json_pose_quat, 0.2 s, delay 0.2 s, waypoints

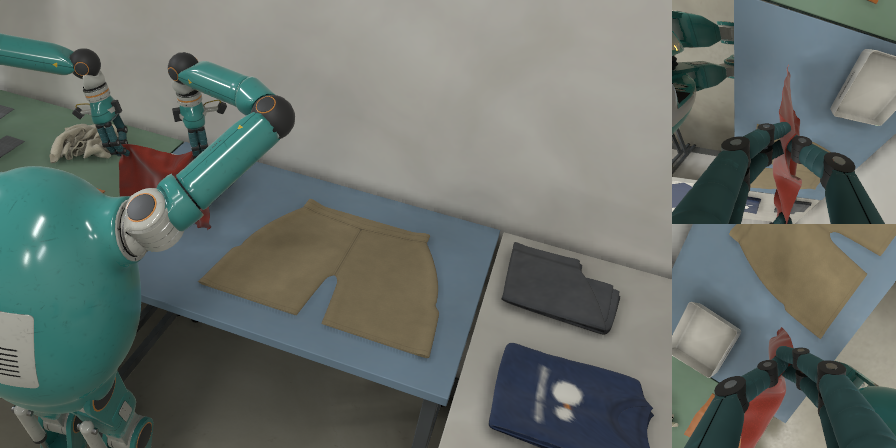R 419 -174 1128, 10 -11 -99, -87 -50 -3, 0, tips 0 -4 146, 12 0 146, -12 3 148. L 392 27 1103, 1 -31 -95, 100 7 -1, 0, tips 0 6 146, 12 -1 147, -12 -3 148. Base. Camera -1027 -789 2093, 79 14 -60, 23 -97 9
{"right": {"position": [0.419, -0.174, 1.128], "rotation": [0.022, 0.863, -0.500, 0.069], "gripper": 0.000, "thumb": [0.000, -0.004, 0.146], "index": [0.012, 0.000, 0.146], "middle": [-0.012, 0.003, 0.148]}, "left": {"position": [0.392, 0.027, 1.103], "rotation": [0.110, 0.672, 0.724, -0.110], "gripper": 0.000, "thumb": [0.000, 0.006, 0.146], "index": [0.012, -0.001, 0.147], "middle": [-0.012, -0.003, 0.148]}, "base": [0.000, 0.000, 0.000]}

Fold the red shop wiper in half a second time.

{"right": {"position": [0.421, -0.177, 1.124], "rotation": [0.035, 0.828, -0.555, 0.070], "thumb": [0.000, 0.011, 0.138], "index": [0.012, -0.009, 0.142], "middle": [-0.012, -0.010, 0.141]}, "left": {"position": [0.392, 0.027, 1.107], "rotation": [0.099, 0.664, 0.735, -0.096], "thumb": [0.000, -0.009, 0.138], "index": [0.012, 0.010, 0.141], "middle": [-0.012, 0.010, 0.141]}, "base": [0.000, 0.000, -0.001]}
